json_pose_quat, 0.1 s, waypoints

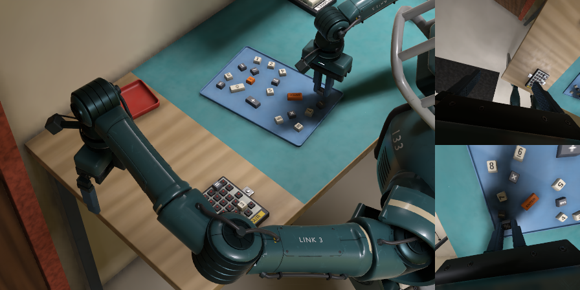R 377 -275 45, 0 0 -100, 99 -12 0, 17. L 536 339 307, 0 0 -100, 0 -100 0, 110. Base. Camera 0 896 1340, 31 -54 -78, -88 -48 -2
{"right": {"position": [0.377, -0.275, 0.045], "rotation": [0.001, 0.748, 0.664, 0.001], "gripper": 0.017}, "left": {"position": [0.536, 0.339, 0.307], "rotation": [0.000, -1.000, -0.001, 0.000], "gripper": 0.110}, "base": [0.000, 0.000, 0.000]}

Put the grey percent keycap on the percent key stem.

{"right": {"position": [0.380, -0.251, 0.049], "rotation": [0.001, 0.778, 0.628, 0.000], "gripper": 0.012}, "left": {"position": [0.536, 0.339, 0.305]}}
